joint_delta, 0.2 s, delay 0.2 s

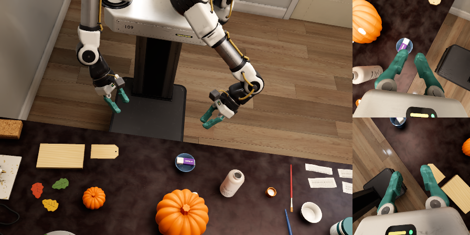R joints 7 29 5 121 70 33 48, 465 -94 207, 29 53 -80, 91 -40 6, 34. L joints -35 61 -62 117 -73 -84 -162, 478 188 194, 38 -57 -73, -92 -26 -28, 13. Torso joints 685. Camera 1098 3 1126, -55 8 -83, -7 99 14

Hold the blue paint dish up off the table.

R445571490384410552593500 L534659560384572547395500 T497
